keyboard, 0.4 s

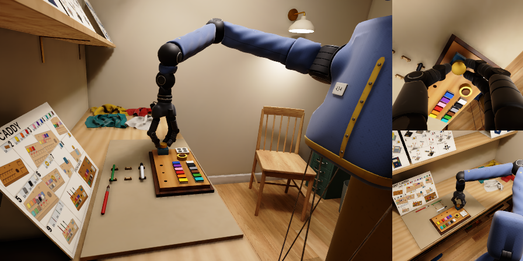R -117 346 916, -1 100 0, 71 1 70, 26, tips 0 -25 177, 15 24 177, -15 24 178. Base. Camera 1237, 2 30 96, 100 -8 0

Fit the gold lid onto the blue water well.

> w3 e43 x15
